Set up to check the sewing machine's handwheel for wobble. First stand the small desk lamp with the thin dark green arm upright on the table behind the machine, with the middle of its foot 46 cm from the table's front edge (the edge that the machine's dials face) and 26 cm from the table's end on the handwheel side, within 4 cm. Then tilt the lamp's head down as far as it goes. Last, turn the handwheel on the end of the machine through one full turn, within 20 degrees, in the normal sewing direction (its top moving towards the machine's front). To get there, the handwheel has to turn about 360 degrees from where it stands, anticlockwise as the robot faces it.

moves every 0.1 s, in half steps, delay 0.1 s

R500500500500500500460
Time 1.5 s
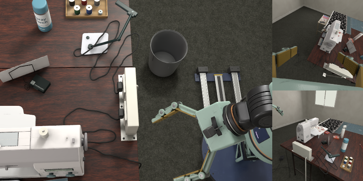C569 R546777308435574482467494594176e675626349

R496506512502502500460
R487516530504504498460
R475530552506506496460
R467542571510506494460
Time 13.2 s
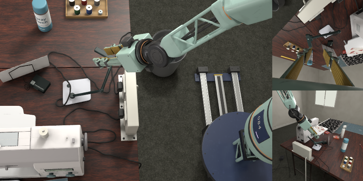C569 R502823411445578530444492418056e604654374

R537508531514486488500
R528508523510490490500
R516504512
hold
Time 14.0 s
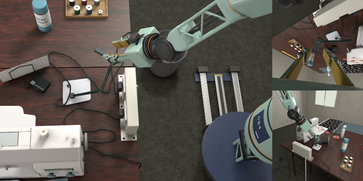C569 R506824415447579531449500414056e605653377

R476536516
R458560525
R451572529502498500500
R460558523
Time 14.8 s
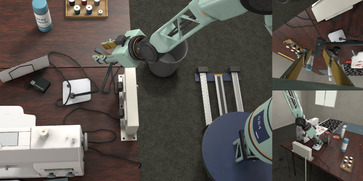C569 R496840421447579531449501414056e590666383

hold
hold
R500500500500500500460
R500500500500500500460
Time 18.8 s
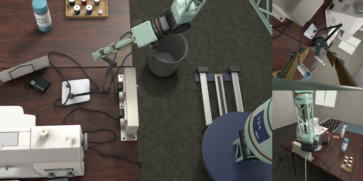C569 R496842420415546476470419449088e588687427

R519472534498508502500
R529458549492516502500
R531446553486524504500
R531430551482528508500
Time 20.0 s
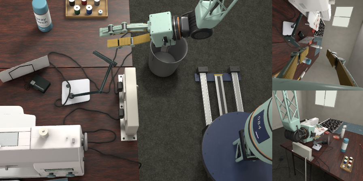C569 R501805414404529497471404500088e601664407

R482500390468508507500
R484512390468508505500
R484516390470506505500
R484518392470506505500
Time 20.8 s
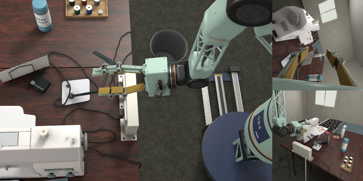C569 R496810370403522497479412543088e580673372

R494532396476504504500
R500538396478504504500
R504544402480502502500
R508548404484502502500
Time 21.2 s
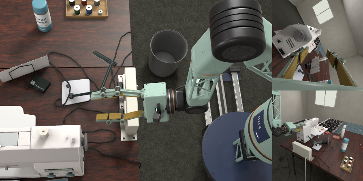C569 R496819347402520496481421558088e571682352

R512552408486502500500
R512554418488502500500
R513546432490500500500
R511536448492500498500
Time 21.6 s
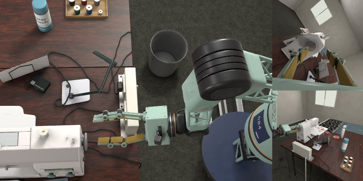C569 R498828332402520495482426564088e564694333

R507524464
R504512482
R500506496500498500500
hold
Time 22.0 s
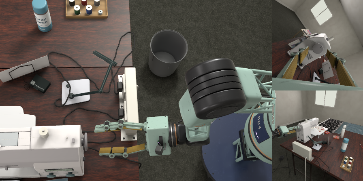C569 R499831328402520495481427566088e563697327

hold
R488502498500500506500
R472506497498500514500
R452514497498500522500
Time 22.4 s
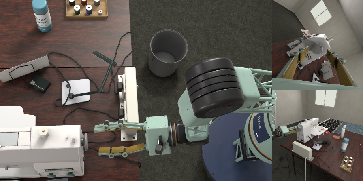C569 R496832327402517495484427566088e560701328

R444514499499500528500
R452514499500500524500
R468510499500500518500
R488502500
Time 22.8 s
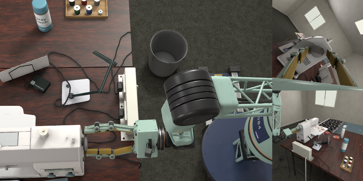C569 R487834327400502495495425566088e552716327

hold
hold
hold
R498502500
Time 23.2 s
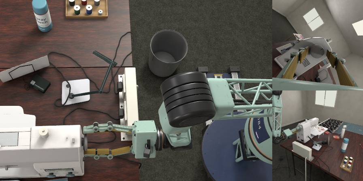C569 R487834327400500495496425566088e551717327

hold
R500500500500500500460
R500500500500500502460
R500500500500500500460
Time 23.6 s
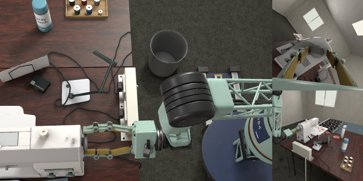C569 R487834327400500495496425566081e551718327

R500500500500500500460
R500498500500500500460
R500498500500500500490
R500498500514500502490
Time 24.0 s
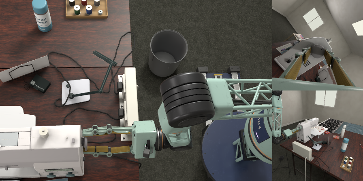C569 R486834327400500495496425566064e551718327

R500498500540500503490
R500498500562500503500
R500498500576500503500
R500498500584500504500
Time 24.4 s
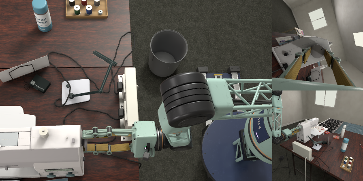C569 R486834327400500495498403525064e551718327

R500498500586500506500
R502498500584500506500
R500498500584500506500
R500498500584500506500
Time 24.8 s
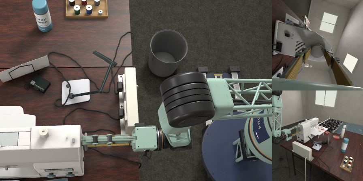C569 R486834327400500495501406465064e551717327

R500498500584500506500
R500498500584500506500
R500498500586498506500
R500498500586500504500
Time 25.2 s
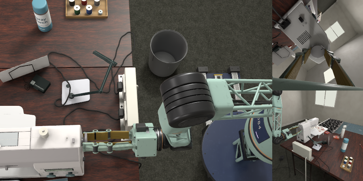C569 R486834327400500495504438422064e551718327

R500498500584500504500
R500500500584500506500
R500500500584500506500
R500500500584500506500
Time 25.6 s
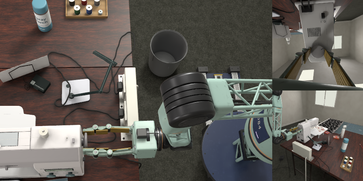C569 R486834327400500495505502400064e551718327

R500498500584500504500
R500498500584500504500
R500498500586500504500
R500498500586500504500
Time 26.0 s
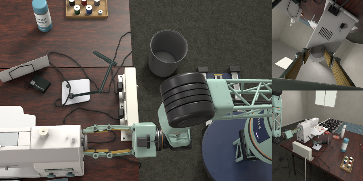C569 R486834327400500495505553415064e551718327

R500498500584500504500
R500498500584500506500
R500498500584500506500
R500498502584500506500
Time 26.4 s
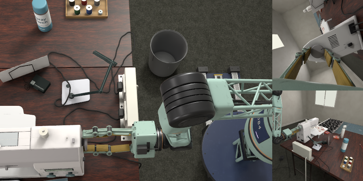C569 R486834327400500495502592461064e551718327

R500498502584500504500
R500498502586500504500
R500498500586500506500
R500498500584500506500
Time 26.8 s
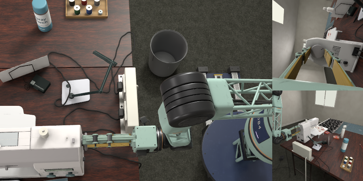C569 R486834327400500495499598522064e551717327

R500498500584500506500
R500498502584500506500
R500498502584500506500
R500498502584500506500
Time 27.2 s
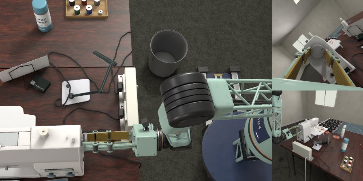C569 R486834327400500495496567574064e551718327

R500498500580500506500
R500498500570500503500
R500498500552500503500
R500498502526500502500
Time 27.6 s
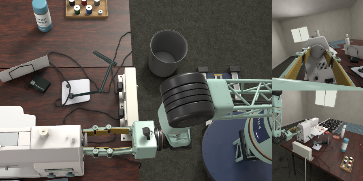C569 R486834327400500495495524597064e551718327

hold
hold
R500500500500500500500
hold
hold
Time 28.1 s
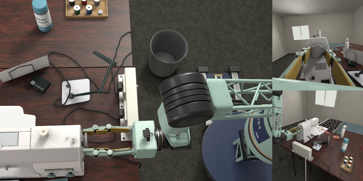C569 R486834327400500494495520598064e551718327

hold
R500500500500500500500
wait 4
R500500500500500500518
hold
hold
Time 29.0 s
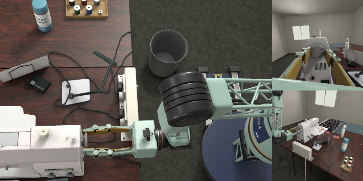C569 R486834327400500494494520598066e551718328

hold
hold
hold
R500500500488500500500
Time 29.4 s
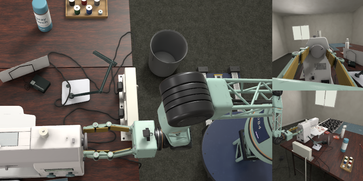C569 R486834327400500494494520598082e551718328

R500498500466500497500
R500498500444500497500
R500498500428500497500
R500502500420500496500
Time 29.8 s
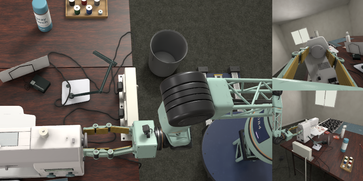C569 R486834327400500494495553585082e551718328

R500500500416500496500
R500500500418500496500
R500500500430500497500
R500500500448500497500
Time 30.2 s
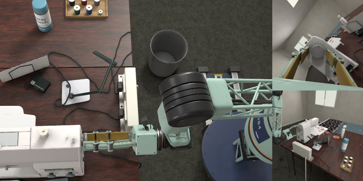C569 R486834327400500494497590543082e551718328

R500500500472500497500
hold
hold
R500500500500500500460
R500500500500500500460
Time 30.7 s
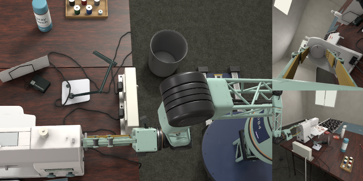C569 R486834327400500494498595531082e551718328

R500500500500500500460
R500500500500500500460
R500498500500500500490
R500498500500500500490
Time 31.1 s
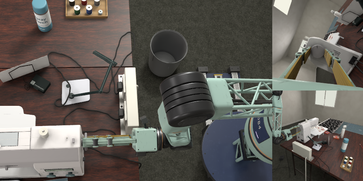C569 R486834327400500494498595531064e551718328

R500498500504500500490
R500498500524500502500
R500498500546500503500
R500498500566500503500
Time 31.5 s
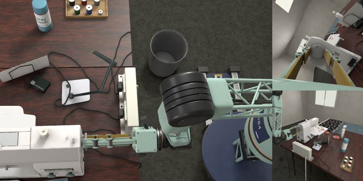C569 R486834327400500494497586551064e551718328

R500498500578500504500
R500498500584500506500
R500498500584500506500
R500498500574500505500
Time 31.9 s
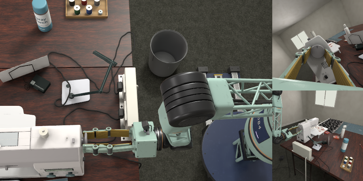C569 R486834327400501495496549587064e551717327

R500498500560500503500
R500498500538500503500
R500498500518500502500
hold
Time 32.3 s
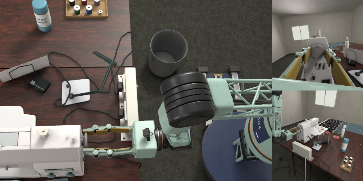C569 R486834327400500495495520598064e551718327

hold
R500500500500500500500
hold
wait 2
R500500500498500500540
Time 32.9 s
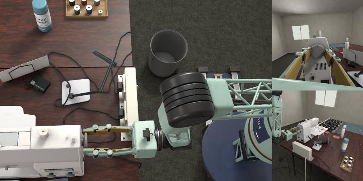C569 R486834327400500495495519598064e551718327

R500500500498500500540
R500500500500500500540
R500500500500500500540
R500500500500500500534
hold
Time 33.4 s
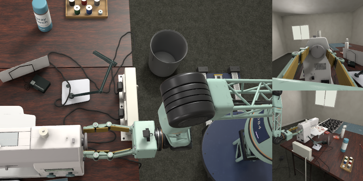C569 R486834327400500495495520598105e551718327

hold
hold
R502500500
R518498500498500494500
R536496503498500488500
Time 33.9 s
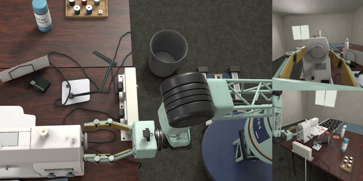C569 R487834327400501495495520598110e551717327

R552486503500500478500
R554482503501500472500
R548472501501500470500
R538468501501500470500
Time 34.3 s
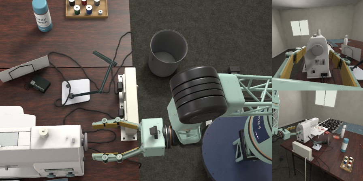C569 R498831327402517495498521598110e561700328

R530466501503500470500
R532464503503500470500
R524470500501500472500
R520476500500500478500
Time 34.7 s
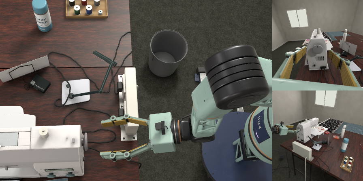C569 R504824328406534495502519598110e578677331

R510486500500500484500
R504494500
hold
hold
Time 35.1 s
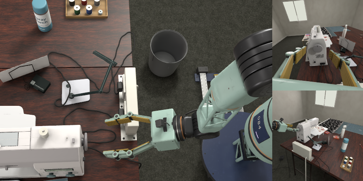C569 R505822328409540495503519598110e585670332

hold
hold
hold
hold
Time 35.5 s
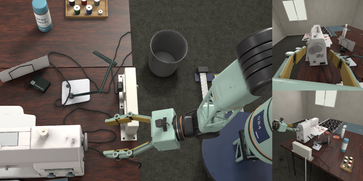C569 R505822328409541495503519598110e585670333

hold
hold
hold
hold
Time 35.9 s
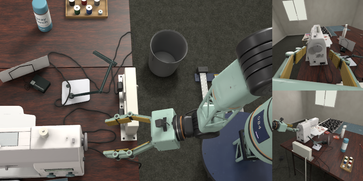C569 R505822328409541495503519598110e585670333

hold
hold
hold
hold
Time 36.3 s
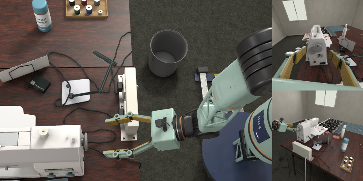C569 R505822328409541495503519598110e585670333

done
